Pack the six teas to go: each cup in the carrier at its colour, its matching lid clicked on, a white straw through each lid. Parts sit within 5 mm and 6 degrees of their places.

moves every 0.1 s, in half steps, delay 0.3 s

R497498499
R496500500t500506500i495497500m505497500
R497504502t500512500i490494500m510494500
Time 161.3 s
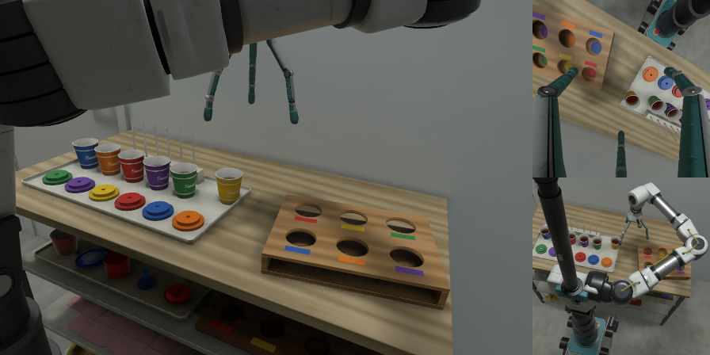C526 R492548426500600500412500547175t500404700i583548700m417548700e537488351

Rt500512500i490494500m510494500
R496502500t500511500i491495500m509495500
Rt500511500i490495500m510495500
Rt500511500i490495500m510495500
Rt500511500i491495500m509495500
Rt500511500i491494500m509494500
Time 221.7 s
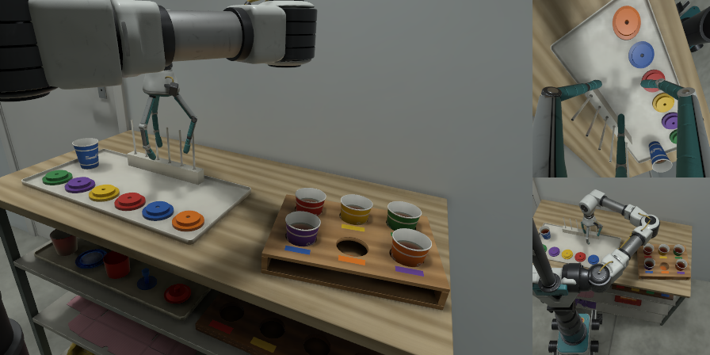C526 R436586461500600500400500492085t500451699i542525699m458524699e504508405

R370498571e391498587
R370498571
R370498571
R369500569
R369502569
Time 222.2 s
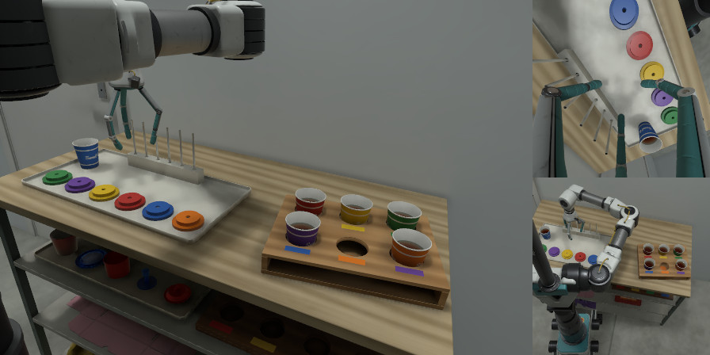C526 R408586477500600499400500492085t500451699i542525699m458524699e483509425

R369504569
R371504568
R376508565
R393512555
R414516544
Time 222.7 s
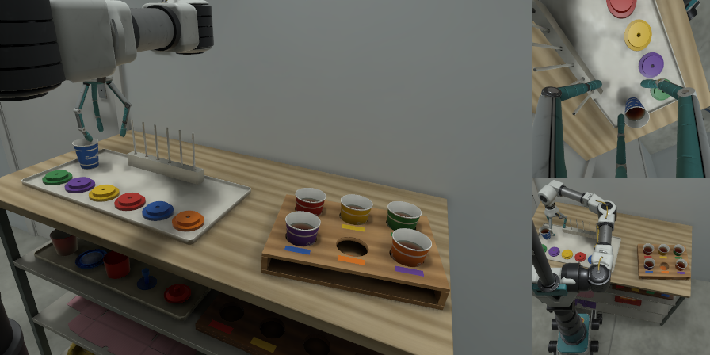C526 R382586491500600499400500492085t500451699i542525699m458524699e457510439

R447516528
R471514514
hold
R496504500
hold
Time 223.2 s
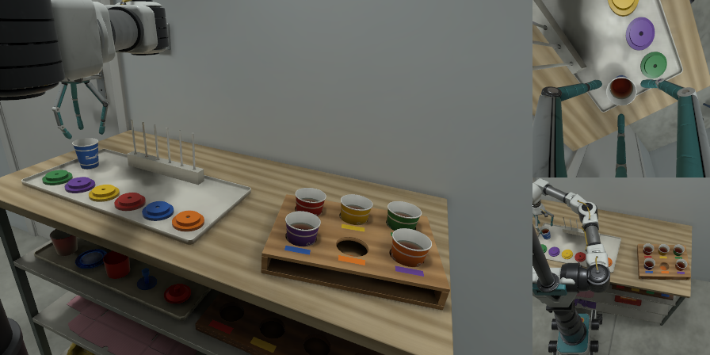C526 R364589501500600499400500492085t500451699i542525699m458524699e433512444

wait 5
R499500498
hold
hold
R498518497t500505500i496497500m504498500
R498538497
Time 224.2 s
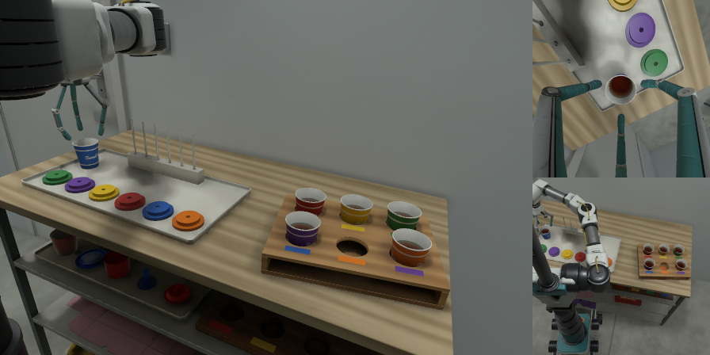C526 R364591501500600500400500492085t500451699i542525699m458524699e432513444

R500554496t500505500i496497500m504498500
R499554498t500505500i496498500m504498500
R499538498t500505500i496498500m504498500
R497522499t500505500i496498500m504497500
Rt500505500i496498500m504497500
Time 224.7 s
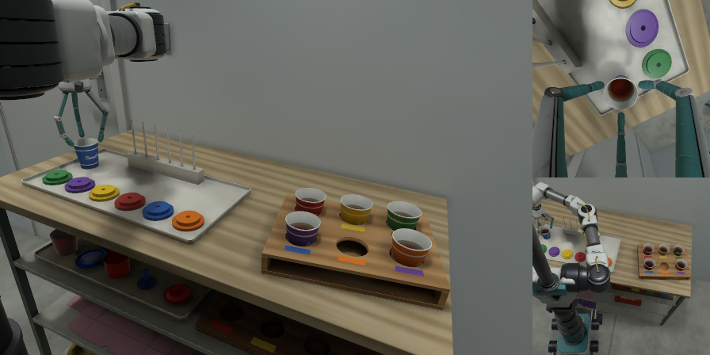C526 R364597501500600500400500492076t500456699i539522699m461522699e432515444

R497504499t500505500i496498500m504497500
R498502497t500500501i496498500m504498500
R498498497t500501500i499499500m501500500
R498482497t500505499i494496499m506497499
R503460496t500509498i492495498m509495498
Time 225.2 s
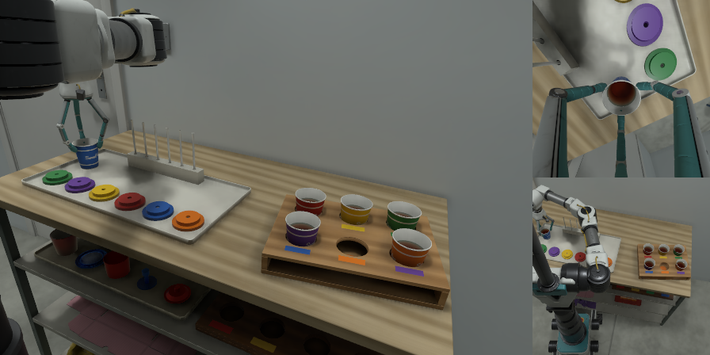C526 R364601501500600500400500492064t500463699i534519700m466519700e431518443

R517432486i491495498m510494498
R538414474i491495498
R570416454
R596432439
R615454426
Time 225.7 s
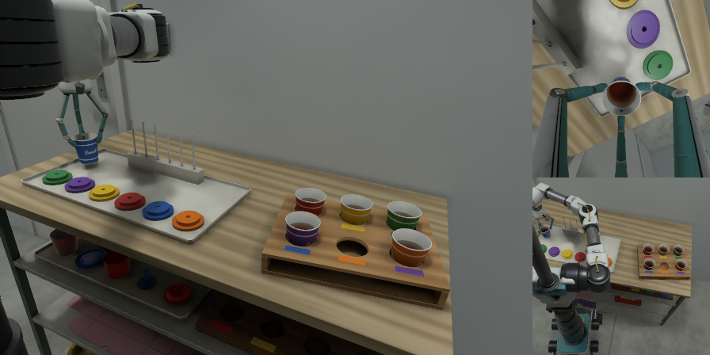C526 R365595500500600500400500492061t500464699i532519699m467519699e433516443

R623470421
R627480419
R628484417e636484435
R628488417
R628488417
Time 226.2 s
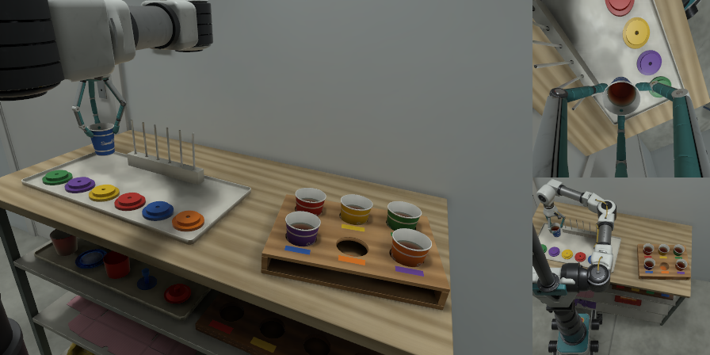C526 R386584488499600501400500492061t500464699i532519699m467519699e457508439

R626490418
R626488418
R626486418
R626486418
R627488419
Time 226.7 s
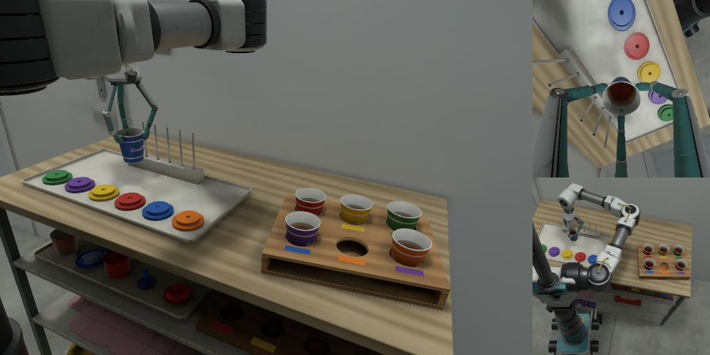C526 R412582473499600501400499492060t500464699i532518699m468519699e484506424

R627488419
R627488419
R626488418e576496361
R626486418
R626486418m508494498
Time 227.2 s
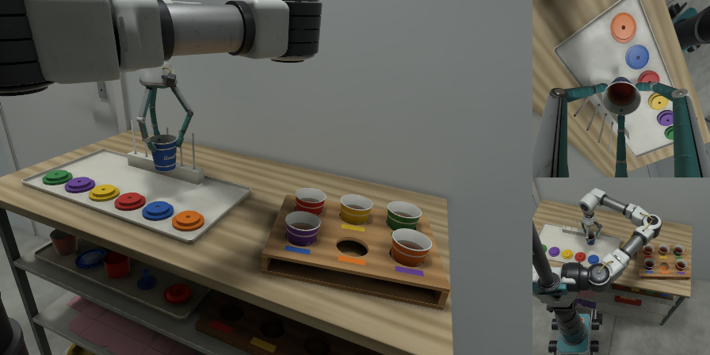C526 R436580459499600501400499492060t500464699i532518699m468519699e505506403

R626486418
R626488418
R627488419
R627488419
R627488419
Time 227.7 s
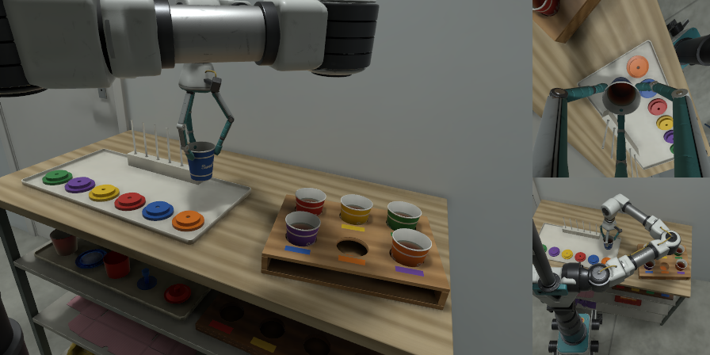C526 R465578441499600501400499492060t500464699i532518699m468518699e519506374

R626486418
R626486418
R626486418
R627486419
R627488419
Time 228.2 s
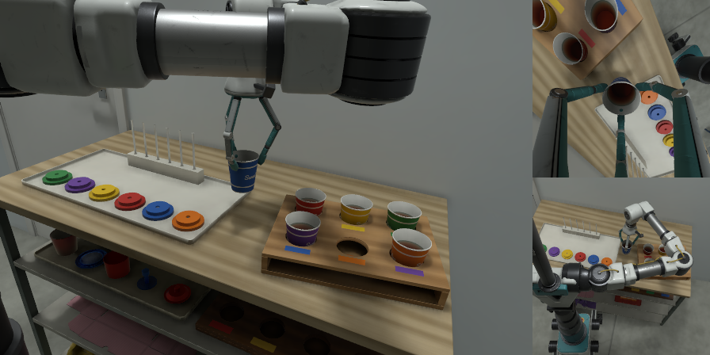C526 R491576426499600500400499492060t500464699i532518699m468518699e523508345

R627488419i493494499m507494499
R626488418
R626490418
R626496418
R620514423
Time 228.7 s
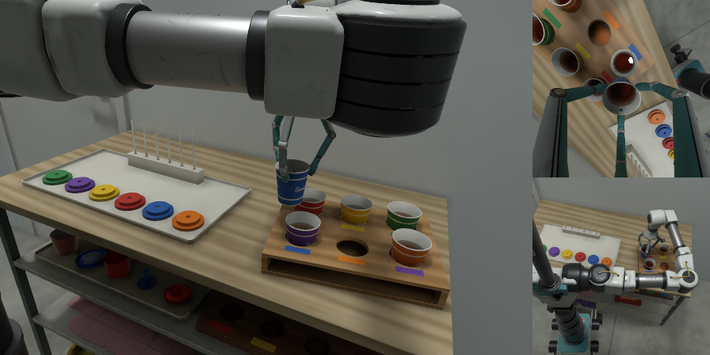C526 R514574412499600500400499492060t500464699i531518699m468518699e520509323

R608536430
R577554450
R548560466
R521548484
R507532492
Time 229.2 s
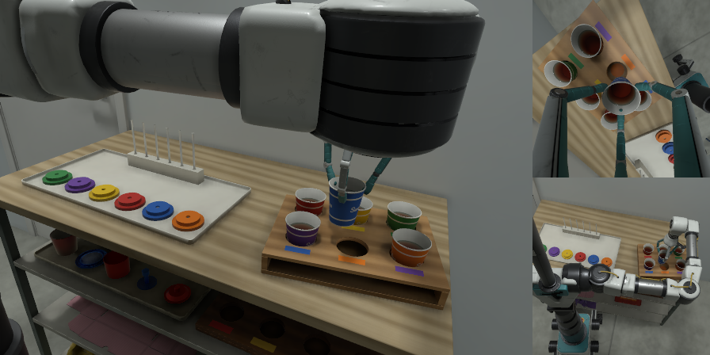C526 R541577396499600500400499492060t500464699i532518699m468518699e516508311

hold
R497504499
hold
hold
hold
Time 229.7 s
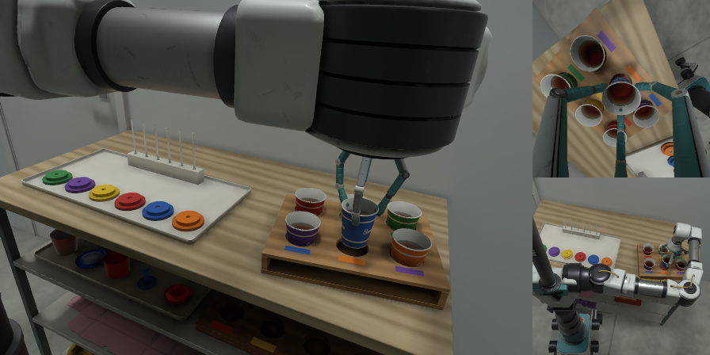C526 R546585393500600500400500492060t500464699i532518699m468518699e515508309

hold
hold
R496494500
hold
hold
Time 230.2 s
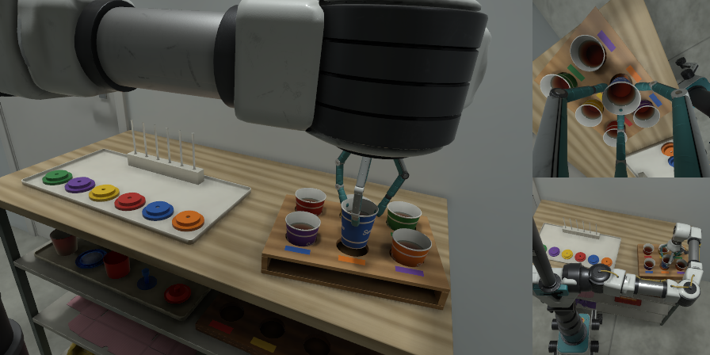C526 R546586393500600500400500492060t500464699i532518699m468518699e515508309

hold
R497510499
R497524499
R497544499
R497554499
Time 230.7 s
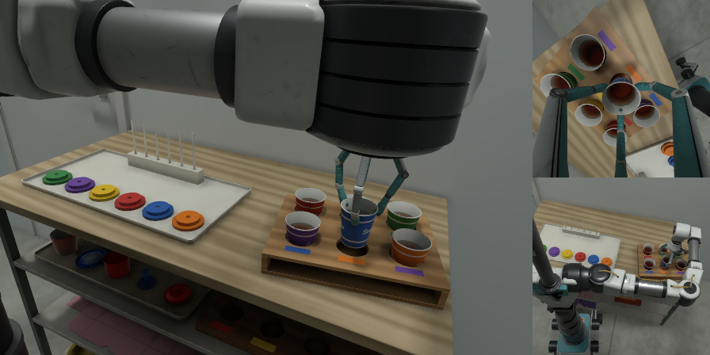C526 R546585393500600500400500492060t500464699i532518699m468518699e515508309

R497556499
R496548497
R498534497
R498522497
hold
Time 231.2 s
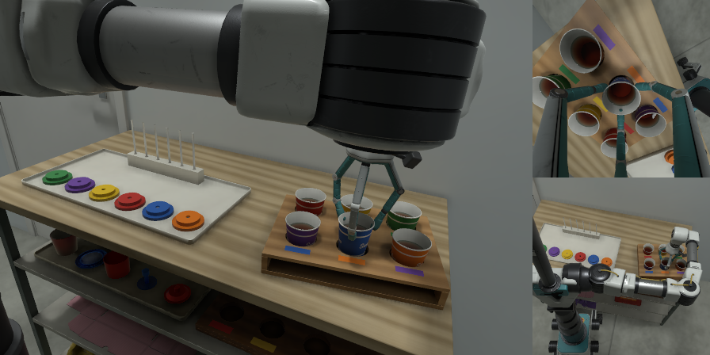C526 R546595393500600500400500492060t500464699i532518699m468518699e515508310

hold
hold
Rt500505499i495496499m506496499
R497498499t500502500i498499500m502499500
Rt500499500i500501500m499500500
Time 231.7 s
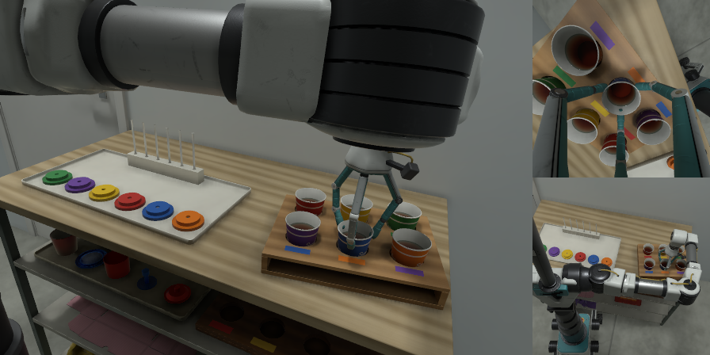C526 R546599393500600500400500492060t500464699i532517699m468517699e516508311

Rt500499500i501501500m499501500
Rt500498500i502501500m498501500
Rt500498500i502501500m498501500
Rt500495500i505503500m496503500
Rt500489500i509506500m491506500
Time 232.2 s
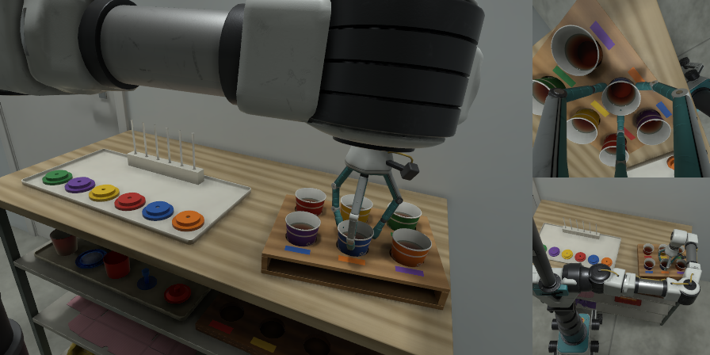C526 R546599393500600500400500492063t500462699i533518699m466518700e516508311

Rt500485500i513508500m488508500
Rt500487500i511507500m489507500
hold
hold
hold
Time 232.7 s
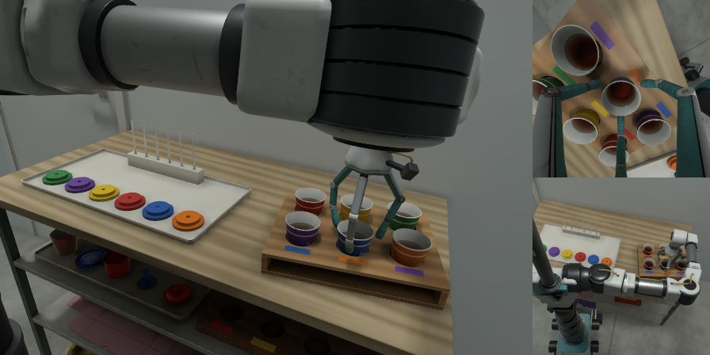C526 R546599393500600500400500492090t500448699i545525700m455525700e516508311

Rt500501500i499500500m501500500
R496494497t500505500i496498500m504498500
hold
Rt500505500i496497500m504498500
R496496500t500505500i496498500m504498500
Rt500505500i496498500m504498500
Rt500505500i496498500m504497500
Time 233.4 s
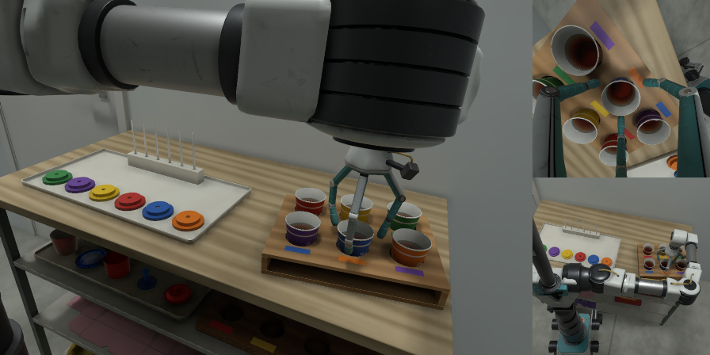C526 R546599393500600500400500492092t500448699i545526699m454526700e516508310

Rt500505500i496497500m504497500
Rt500505500i496497500m504497500
Rt500505500i496498500m505498500
Rt500505500i495498500m505498500
Rt500505500i495498500m505498500
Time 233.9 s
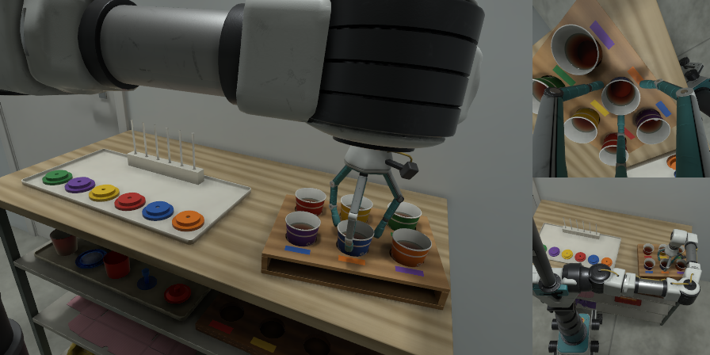C526 R546599393500600500400500492078t500456699i540523699m460523700e516508311

R497498499t500505500i496497500m504497500
Rt500499500i496497500m504497500
R496496497t500498500i496497500m504497500
R496480497t500503499i496498499m504498499
R496460497t500509499i491495498m509495498
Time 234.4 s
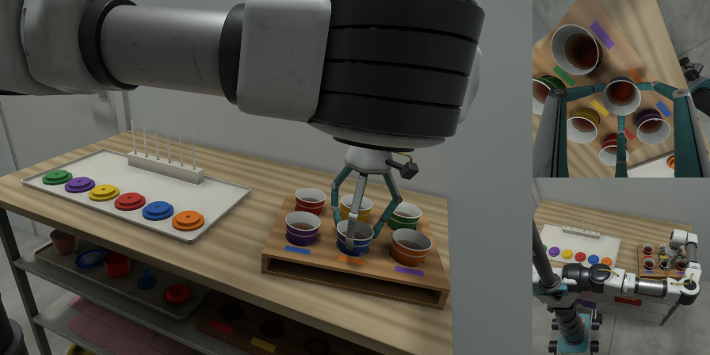C526 R546599393500600500400500492064t500463699i534520700m466520700e516508311

R497426499
R494400501i491495498m509495498e497502490
R480380509e498504497
R461374517e502506503
R433388531
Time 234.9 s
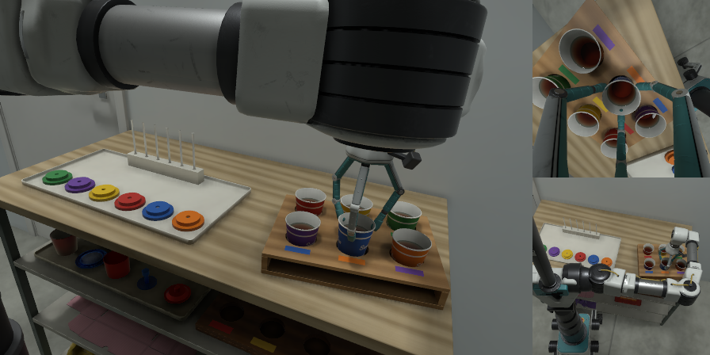C526 R546592393500600500400500492062t500463699i532519699m468519699e515507310

R408410545
R389440556
R378468560
R372490563
R369506565
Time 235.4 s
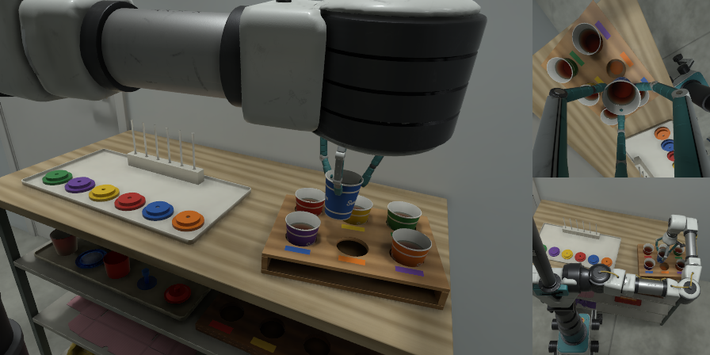C526 R535571399500600501400500492061t500463699i532519699m468518699e516508311

R371520564
R372534563
R381554558
R390570553
R409588542
